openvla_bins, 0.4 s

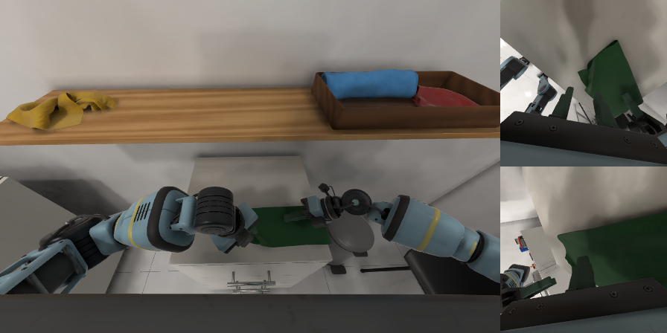R 128 173 565, -79 37 49, 61 52 60, 0. L -8 198 477, 28 55 79, 72 -66 21, 38. Base. Head 0 49. Camera 1323, 0 -66 -75

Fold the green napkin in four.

126 136 138 127 128 128 0 137 127 134 107 123 118 89 128 128 128 128 128
